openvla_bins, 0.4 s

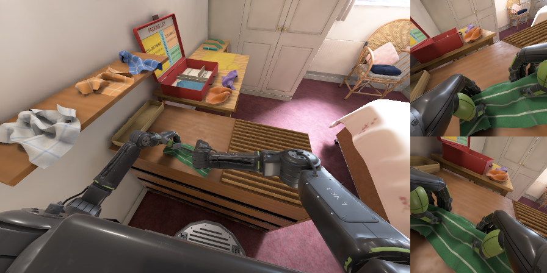R -49 87 712, -27 48 83, 31 -78 55, 16, tips 17 34 123, 21 64 125, 4 67 125, -12 66 122, -28 63 109. L -151 51 735, 32 62 71, -31 78 -54, 15, tips 17 -34 123, 21 -62 125, 4 -66 125, -12 -69 121, -28 -64 109. Base. Head 12 50. Camera 1315, 0 -64 -77

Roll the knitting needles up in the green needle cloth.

128 127 127 123 126 129 0 128 129 127 128 126 128 129 127 128 128 128 128 128 128 128 127 127 127 124 127 130 1 128 127 128 128 129 127 128 129 127 128 128 128 128 128 128 128 128 128 128 128
